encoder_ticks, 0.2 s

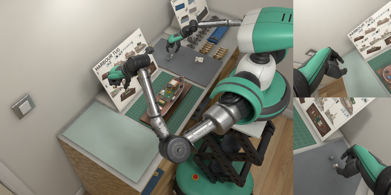R joints 61 64 -69 94 75 -42 0, 557 -276 70, 4 2 -100, 88 48 4, 19, tips 15 23 124, 16 71 125, 7 43 74, -10 40 66, -22 39 60. L joints 62 69 -22 110 72 -97 27, 473 354 365, -1 -1 -100, -100 0 1, 9, tips 15 -30 124, 15 -64 125, 6 -43 74, -10 -40 66, -22 -39 59. Torso joints 292. Base. Camera -7 900 1155, 35 -53 -77, -84 -55 0
2742,2773,1261,3113,2907,1570,2045,19,15,23,124,16,71,125,7,43,74,-10,40,66,-22,39,60,2749,2837,1803,3301,2868,948,2355,9,15,-30,124,15,-64,125,6,-43,74,-10,-40,66,-22,-39,59,292,0,0,2048

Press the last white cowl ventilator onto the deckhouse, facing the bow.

2735,2766,1259,3096,2915,1578,2022,19,15,23,124,15,71,125,7,43,74,-10,40,65,-21,39,59,2749,2837,1803,3301,2868,948,2355,9,15,-29,125,15,-65,125,6,-43,74,-10,-40,65,-21,-39,59,292,0,0,2048
